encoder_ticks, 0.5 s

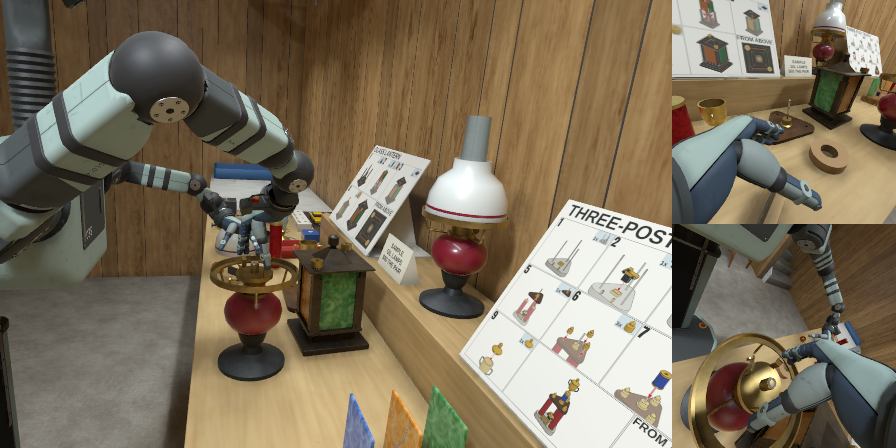R joints 135 26 47 105 15 -50 -101, 410 -39 224, 0 0 -100, -41 91 0, 81, tips 13 -9 104, 20 87 105, 5 87 106, -8 34 55. L joints 131 101 38 97 38 -41 -66, 400 364 109, -10 -81 -57, -99 13 0, 81, tips 13 10 103, 18 -89 104, 3 -90 105, -11 -90 102. Torso joints 709. Base. Camera 345 -840 502, 25 93 -25, 97 -24 8
3580,2344,2585,3245,2224,1481,903,81,13,-9,104,20,87,105,5,87,106,-8,34,55,3535,3198,2483,3156,2476,1578,1302,81,13,10,103,18,-89,104,3,-90,105,-11,-90,102,709,0,0,2048

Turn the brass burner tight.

3572,2088,2437,3045,2084,1130,481,80,13,-8,104,20,86,105,5,87,105,-8,33,55,3535,3199,2485,3159,2478,1581,1302,81,13,10,103,18,-89,104,3,-89,105,-11,-90,102,709,0,0,2048
